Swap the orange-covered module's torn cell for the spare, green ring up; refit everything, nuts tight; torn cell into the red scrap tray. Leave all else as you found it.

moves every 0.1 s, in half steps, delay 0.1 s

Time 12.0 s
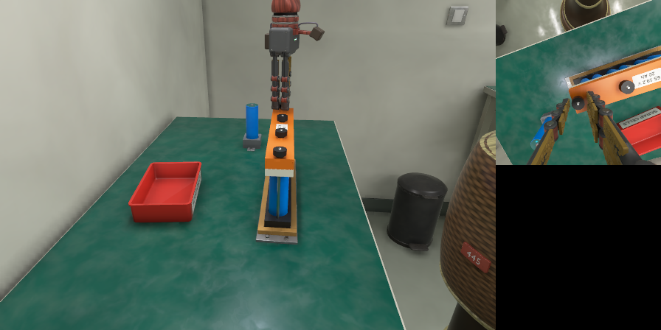C527 R522557469500600500433500426034e594429420

R504496498502610500500
R502496498502612502500
R502496498500612502500
R504496498500610500500
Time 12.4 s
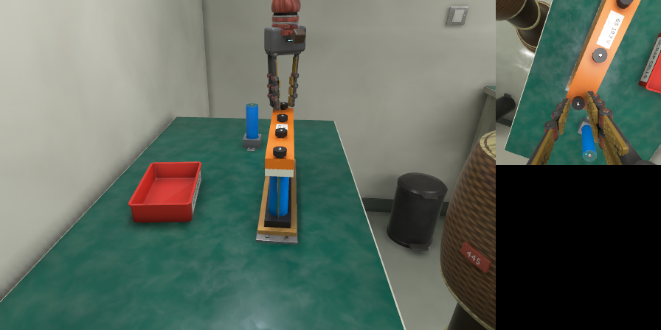C527 R522557469500600500401500490034e594429419

R504498500500610500500
R502498498502610500500
R502496498502612500500
R502494498500612500500
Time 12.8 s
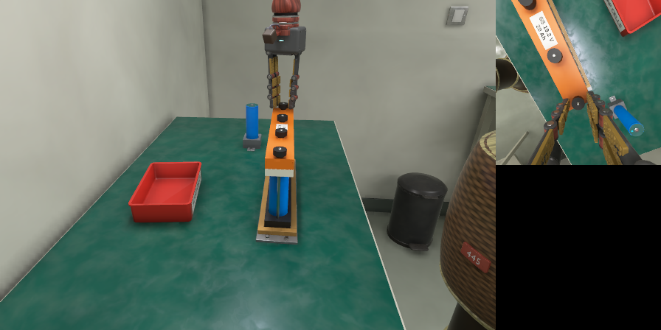C527 R522557469500600500433500574034e594429419

R504496498500610500500
R504498498502610500480
R502498498502612500500
R502496498502604502500
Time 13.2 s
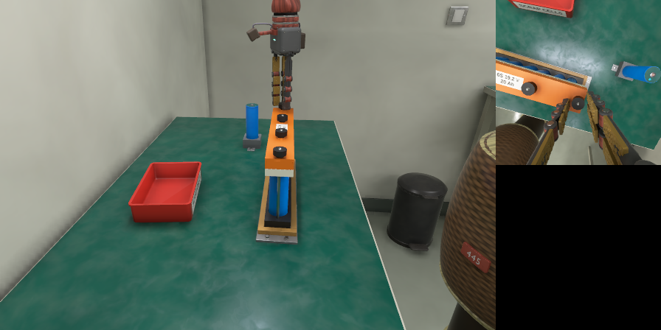C527 R522557469500600500500500600034e594429420

R502496498502564500500
R504496498500522500500
hold
hold
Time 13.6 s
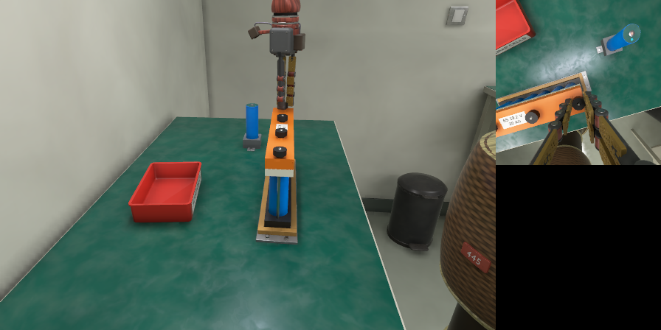C527 R522557468500600500538500592024e594429420

hold
hold
R502496500500454500500
R502496500500406500500
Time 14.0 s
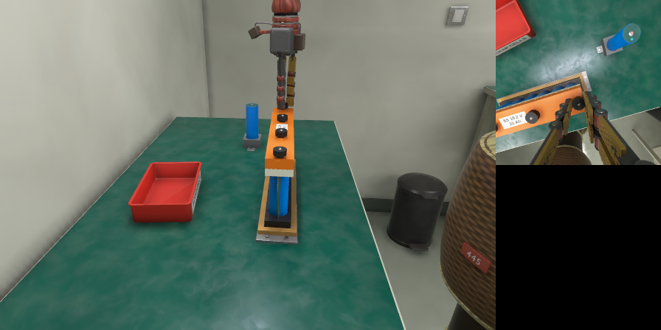C527 R522557468500600500535500594023e594429420

R502496500500388500500
R502496500500388500500
R502496500500386500500
R502496500498386500500
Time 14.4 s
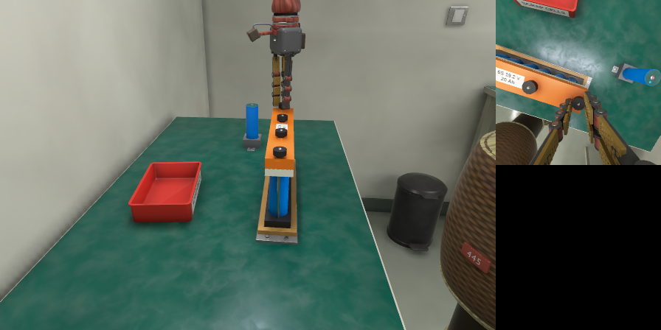C527 R522557468500600500456500590023e594429419

R502496500498386500500
R502496500498386500500
R502496500498386500500
R502496500498388500500
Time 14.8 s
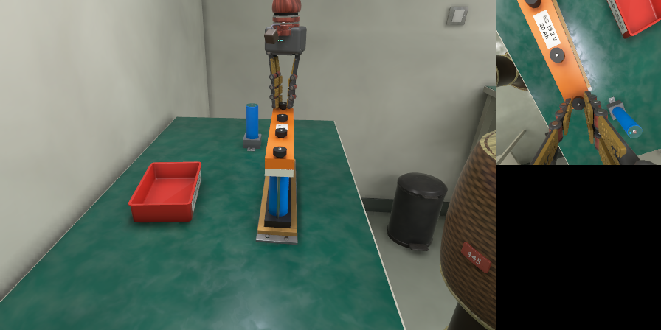C527 R522557469500600500404500527023e594429419

R502496498500388500500
R502496498500386500500
R502496498500386500500
R502496498500388500500
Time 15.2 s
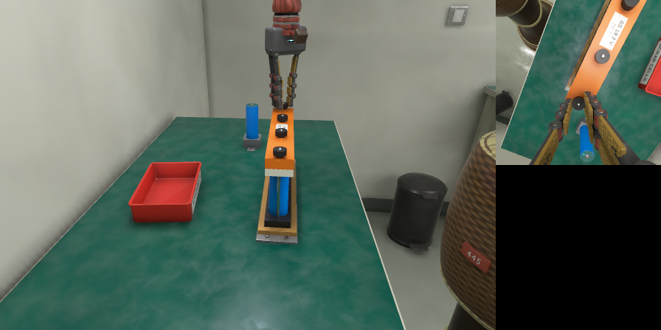C527 R522557469500600500422500437023e595429419

R502496498500390500500
R502496498500390500500
R502496498498388498500
R502496498498388498500
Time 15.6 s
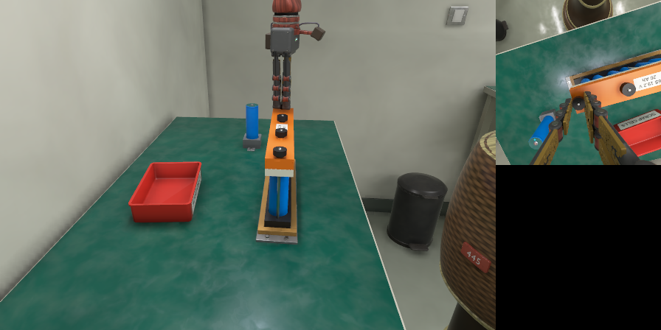C527 R522557469500600500495500400023e594429419

R502496498498388500500
R504496498498390500500
R504496498498390500500
R504496498498388500500
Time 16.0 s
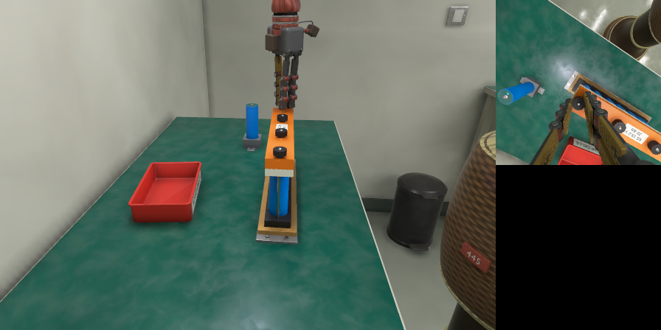C527 R522557469500600500570500429023e594429419

R504496498498388500500
R504496498498390500500
R504496498498390500500
R504496498500388498500
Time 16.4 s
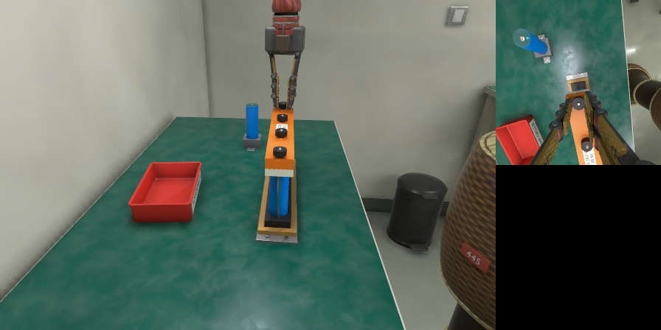C527 R522557469500600500600501505023e595429419

R504496500500388498500
R504496500500396500511
R504496500500436500500
R502496500500478500500
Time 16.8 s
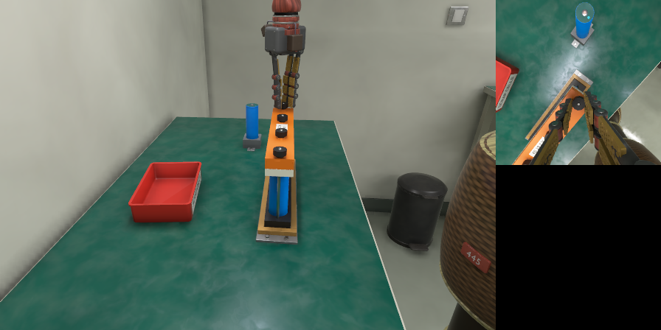C527 R522557468500600500575500566023e595429419

R502496500500496500500
hold
hold
hold
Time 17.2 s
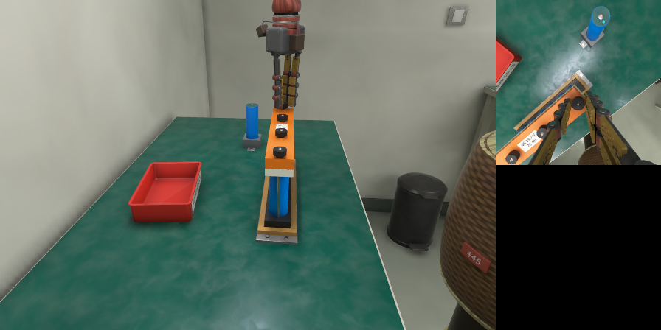C527 R522557469500600500572500569034e595429420

hold
hold
hold
R504496498
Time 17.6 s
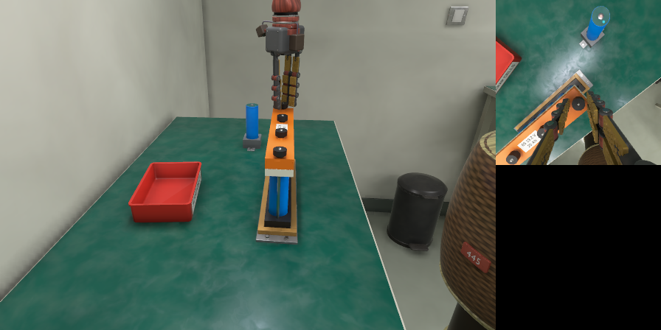C527 R522557469500600500573500569034e595429419

Re488498507
hold
hold
R502496498500546500500
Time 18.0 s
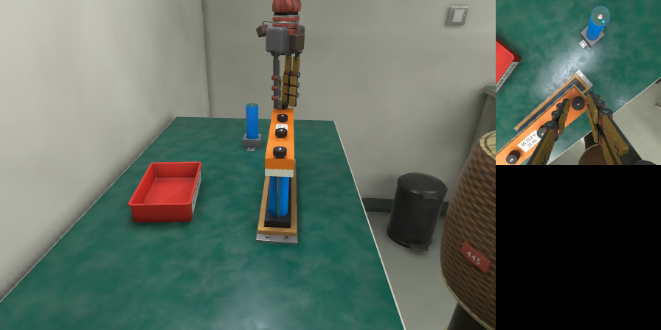C527 R522557469500600500573500569034e594429420

R502496498502594500500
R504496498502610500500
R504496498500610500500
R502496498500612500500
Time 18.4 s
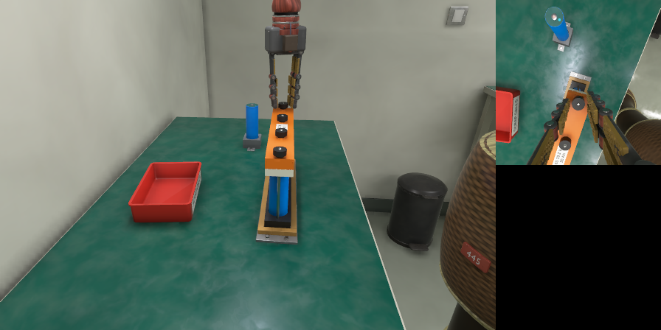C527 R522557469500600500600500500034e594429420

R502496498502612500500
R502496498502610500500
R502496498500610500500
R502496500500612500500
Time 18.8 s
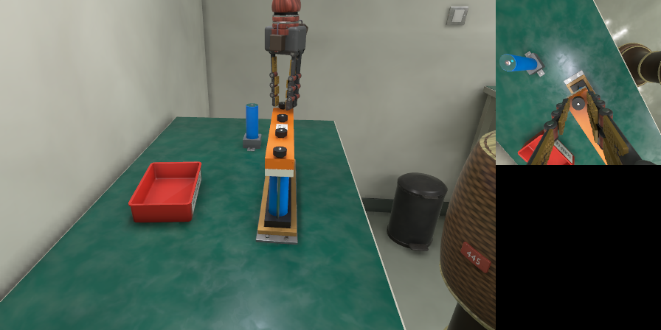C527 R522557468500600500559500419034e594429419

R502496500502612500500
R502496498502610500500
R504496498500610500500
R504496498500610500500
